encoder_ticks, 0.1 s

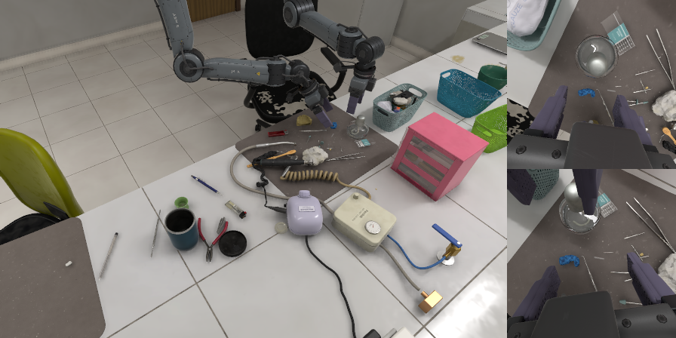R joints 13 11 -46 88 -4 -53 24, 513 14 862, 56 27 -78, 49 -87 5, 94. L joints 30 -9 -17 64 9 -95 19, 578 76 906, 0 0 -100, 15 -99 0, 64. Torso joints 544. Base. Camera 917 -889 1593, -44 52 -73, 76 64 -1
2193,2176,1526,3048,2006,1447,2316,94,2393,1944,1854,2771,2151,962,2262,64,544,0,0,2048

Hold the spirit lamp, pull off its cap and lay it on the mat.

2216,2146,1478,2970,2115,1560,2312,94,2406,1940,1861,2754,2150,968,2261,64,544,0,0,2048
